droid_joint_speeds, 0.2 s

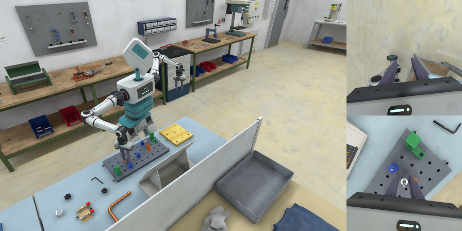R joints 71 89 -77 100 -92 84 87, 370 -517 68, 0 -1 -100, -97 -24 0, 33. L joints 51 132 -52 132 113 -79 106, 201 470 183, 0 0 -100, 98 17 0, 50. Torso joints 356. Base. Camera 1253 -1160 1147, -47 68 -56, 83 56 -2

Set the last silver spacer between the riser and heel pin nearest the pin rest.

[0.00, 0.00, 0.00, 0.00, 0.00, 0.00, 0.00, 0.70, 0.00, 0.00, 0.00, 0.00, 0.00, 0.00, 0.00, 0.61, 0.000, 0.000, 0.000, 0.00]
